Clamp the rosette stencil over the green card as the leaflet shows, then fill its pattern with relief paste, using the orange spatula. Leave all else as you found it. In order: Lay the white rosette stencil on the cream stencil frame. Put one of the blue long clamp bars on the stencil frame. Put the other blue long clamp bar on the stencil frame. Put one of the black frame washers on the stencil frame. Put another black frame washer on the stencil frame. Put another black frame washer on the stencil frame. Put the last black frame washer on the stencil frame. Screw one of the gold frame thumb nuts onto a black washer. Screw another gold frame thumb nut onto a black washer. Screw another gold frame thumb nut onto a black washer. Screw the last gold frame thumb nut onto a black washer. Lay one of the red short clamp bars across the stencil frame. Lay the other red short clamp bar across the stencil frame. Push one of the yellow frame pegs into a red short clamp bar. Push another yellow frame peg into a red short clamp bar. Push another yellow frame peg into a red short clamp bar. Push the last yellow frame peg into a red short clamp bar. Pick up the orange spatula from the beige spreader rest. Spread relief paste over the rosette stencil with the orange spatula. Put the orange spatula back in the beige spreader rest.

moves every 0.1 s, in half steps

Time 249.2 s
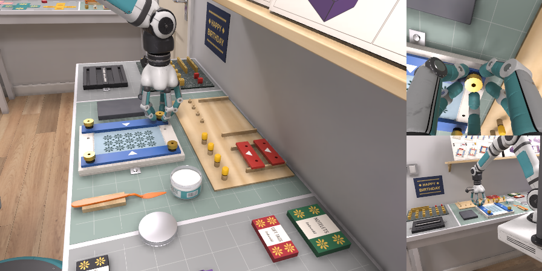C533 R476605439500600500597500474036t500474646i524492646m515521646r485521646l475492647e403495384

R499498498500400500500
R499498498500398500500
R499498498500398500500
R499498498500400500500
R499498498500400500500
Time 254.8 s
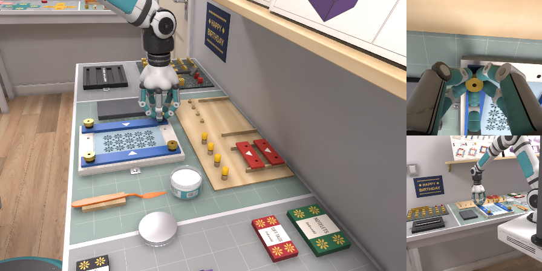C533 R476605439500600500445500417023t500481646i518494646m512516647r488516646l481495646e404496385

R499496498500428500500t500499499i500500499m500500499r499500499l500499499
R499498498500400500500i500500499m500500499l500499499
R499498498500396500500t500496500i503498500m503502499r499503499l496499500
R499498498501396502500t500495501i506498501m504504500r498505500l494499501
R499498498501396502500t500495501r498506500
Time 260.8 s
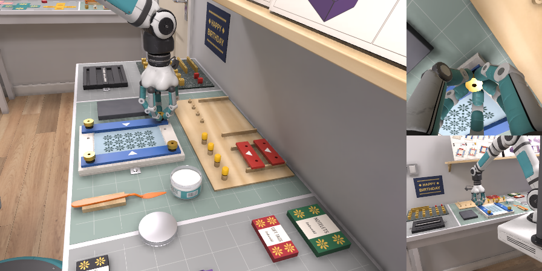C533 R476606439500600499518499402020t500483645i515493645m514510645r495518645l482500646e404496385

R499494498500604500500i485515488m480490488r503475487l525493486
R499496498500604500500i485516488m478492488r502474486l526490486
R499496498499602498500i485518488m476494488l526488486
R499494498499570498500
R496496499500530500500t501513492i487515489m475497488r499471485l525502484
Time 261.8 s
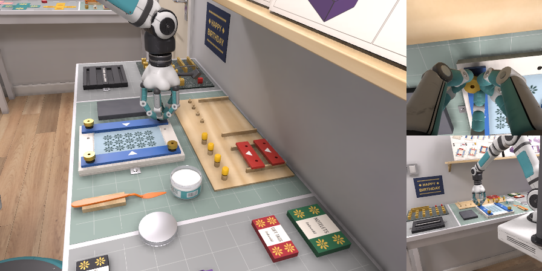C533 R477605438500600500434500425019t500483645i515501643m512509644r496520646l488485644e404496384

Ri500500499m499501500
Rt500499499i499500499m498501499r497499500l499499500
Ri499500499m498501499r498499500l499500500
Rt500499500i501500499m498502499r497501500l498499500
Rt500495501i506497500m499507500r494503500l494501501
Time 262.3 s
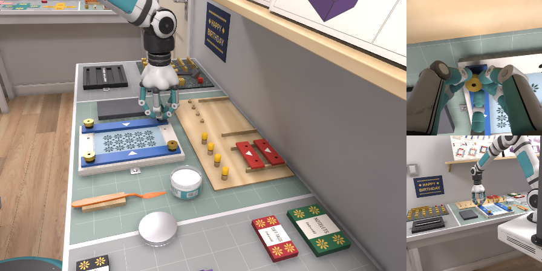C533 R476605439500600500434500425025t500481645i518500644m515512645r494522646l485484645e403495384

Rt500494501i508494501m500509500r492503500l493501501
Rt500495501i508493502m500510501r493500501l492506501
Rt500497501i504495502l494506501
Rt500498501m501502502l496505501
Rm501500501r499499500
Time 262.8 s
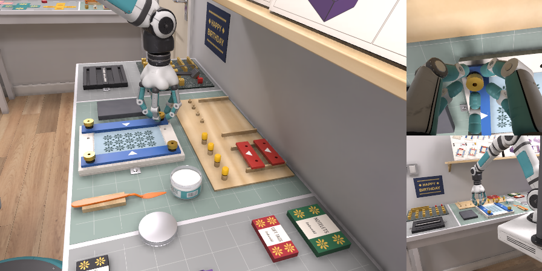C533 R476605439500600500434500425037t500474647i526492646m515522647r485522647l476491646e403496385

R499494498
R499488498l499501500
R499480498500498500500
R499472498500494500500
R506468494500488500500
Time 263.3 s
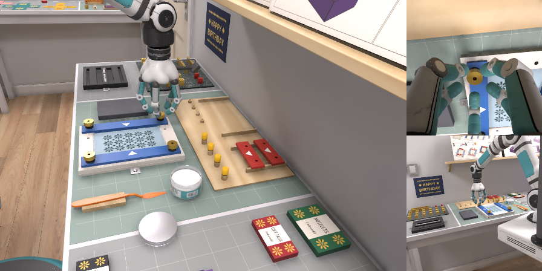C533 R476601439500600500437500423037t500474647i526492646m515522647r485522647l475492647e402495384

R513468489500484500500
R520474485500480500500
R524484482500476500500
R522496485500478500500
R515504489500484500500
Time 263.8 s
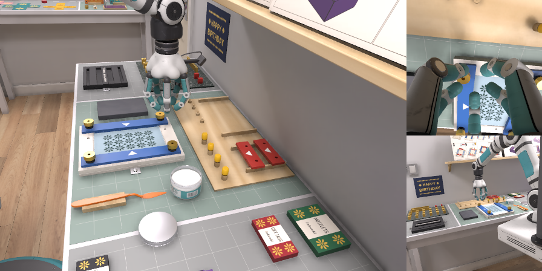C533 R482597436500600499452499412037t500474647i526492646m515522647r485522647l475492647e403495382

R506508494500490500500
R501508496502494499500
hold
R499500498500500500500
hold
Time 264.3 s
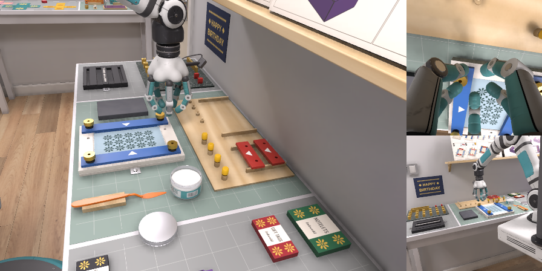C533 R482598435500600500456500410037t500474647i526492646m515522647r485522647l475492647e404495383

hold
Rt500499500r499500500
Rt500493502i509496504m504505502r496505502l491497503
Rt500475506i532489507m515520506r485520506l471491506
Rt500458504i556481500m527537504r473537504l433478496
Rt500450498i571477483m530541498r468543498l431478486
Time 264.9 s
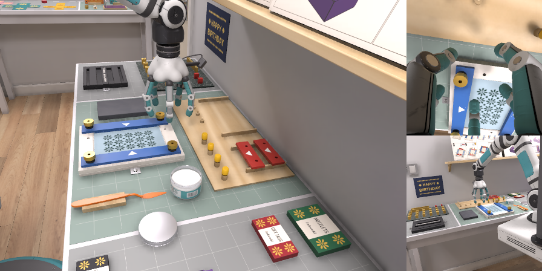C533 R482598435500600500456500410102t500440652i567478652m534548653r466548653l430477652e404495383

Rt500461494i556482477m524532494r476533494l445482478
hold
Ri514495490m506508497l487496490
Rl494498494
Ri503499498
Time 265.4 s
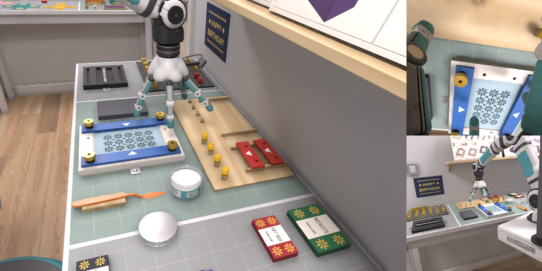C533 R482598435500600500456500410158t500410647i612463630m553572647r447573647l389464630e404495383

Rt500503500m499500500r500499500
R505498494500492500500t500509500m497497500r503497500
R513498489500482500500t500512500m496494500r505494500
R527496481502464499500t500511500m495492500r506492500
R540492475501446497500t500508500m494492500r506492500
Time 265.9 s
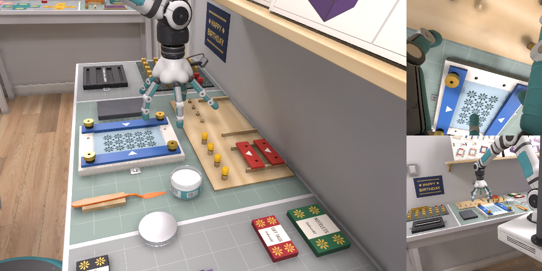C533 R487598433500600500475500403141t500424647i613463629m547565647r453565647l388464629e406496382

R554490466499430498500t500505500m494492500r506492500
R563492459499418496500t500504500m494492500r506492500
R566494456499414490500t500504500m494492500r506491500
R567496454497416484500t500505500m494492500r506491500
R567496454495422478500t500507500m494492500r506491500
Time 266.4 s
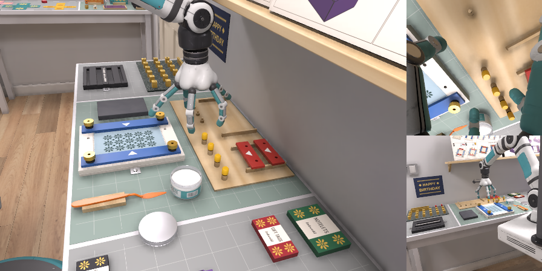C533 R505596422509600501549496413115t500432647i613463629m538552647r462552647l388464629e412499380

R565500454494428475500t500507500m494491500r506491500
R565502454490430474500t500508500m494491500r506491500
R565502454487430473500t500507500m494491500r507491500
R566506456485430480500t500508500m493491500r507491500
R564510457481430487500t500507500m493491500r507491500
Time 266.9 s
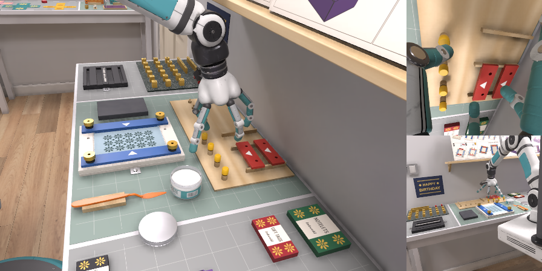C533 R524598410528596503590475464086t500444647i613463629m529539647r472539647l388464629e416499376

R563518459482428497500t500509500m493490500r507490500
R558522465482428508500t500510499m493490499r507490499
R552522471485436513500t500511499m493490499r504495499
R541520477489448512500t500511500m496495500r504495500
R526514481494464508500t500511500m497496500r503496500
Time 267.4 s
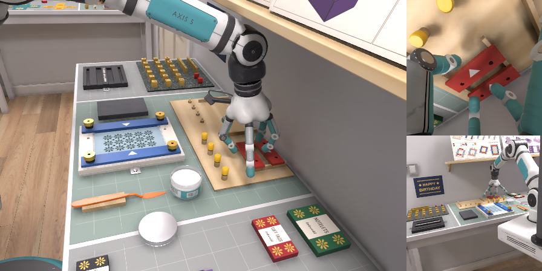C533 R538604402518598505596481523056t500460646i613463629m520527647r480528647l388464629e431511375

R512508492497480503500t500510500
R503504497498492501500t500503499m497496499r503496499l500500501
R499500498t500499500m500499500r500499500
Rt500502501l500500501
Rt500504499m498498499r502497499l502501501
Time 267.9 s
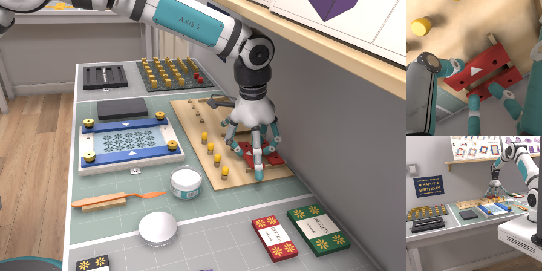C533 R539605401517599505594483529047t500466647i613463629m518524647r482525647l387463629e433513375

Rt500500501m500501500r500501500l501500500
Rt500501500
R498498501l496499496
Rl496499496
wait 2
R497504499501500502500
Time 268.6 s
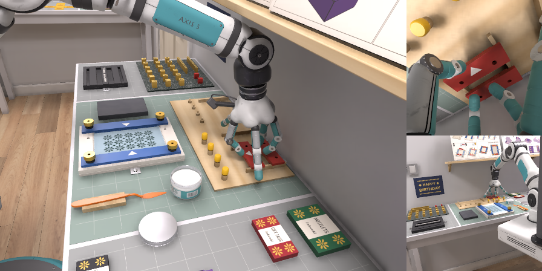C533 R539605401517599505594483529047t500468646i613463629m518525646r482525646l391465633e433513375

R496510499499500504500
R497518497500500506500
R499522498498500507500
R499518498498500507500
R498510501499500504500t500501500m499499500r501499500
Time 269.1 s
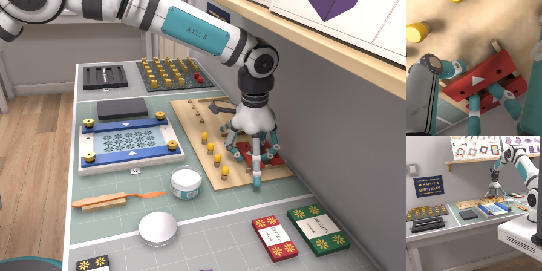C533 R539610401511599504595489529047t500468646i613463629m518525646r482525646l391465633e437517376

R497504499t500505500m497496500r503496500
R497502499t500508500m495494500r505493500
Rt500510500m497496500r503496500
Rt500499500m499498500r503496500
Rt500502498m499497498r501497498
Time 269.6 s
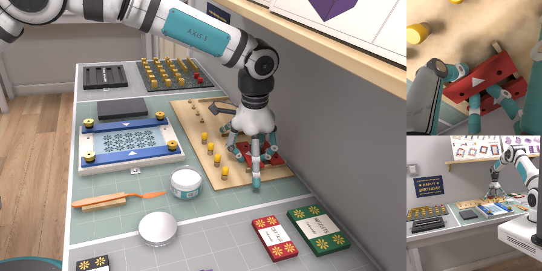C533 R538611401510599504595489529038t500473647i613463629m515522647r485522647l391465633e437518376

Rt500506496i498501502m497494497r503494497l499499499
Rt500509496i494502505m496494497l502501502
R497494499500498500500t500507497i493502506m497496498r502496498l505501504
R493488498500496500500t500506498i494502505m498496499l505502504
R481476500504490499500t500505498i494502505m499497499r501497499
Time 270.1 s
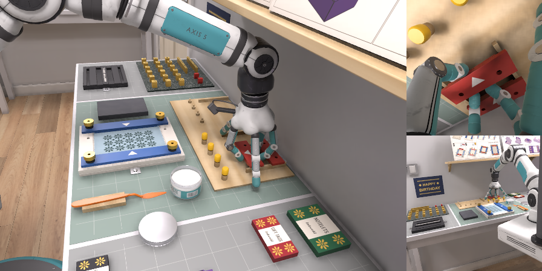C533 R537609401510599504594489531036t500473646i606466636m514521646r486521646l396466637e437517376

R466466498510482499500i494502505l503501502
R447456498518470498500m500497499
R432454498522460495500t500504499i499500500l502501501
R422458499521454493500i502499498r500497499l502501501
R420466500517450493500
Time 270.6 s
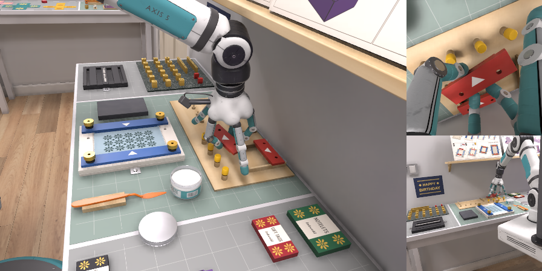C533 R520599401509597524578478559036t500473647i599468640m515521647r485521646l400468639e423503370

R425476503508446491500t500505498i505499496l503501501
R430486505501444489500
R435496506494440489500r500498499l501500500
R437502507488438489500t500504498i505498496l499499500
R437506507486438490500
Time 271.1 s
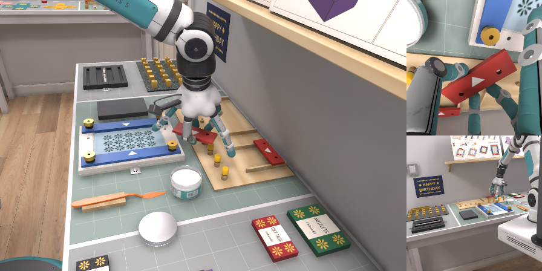C533 R502597403505597524532475591036t500473647i600468640m515521647r485521646l401468640e409495368

R437506507486438490500i505498496
R437506507487436492500
R437504507487436493500
R437504507490436495500
R437506507490438495500
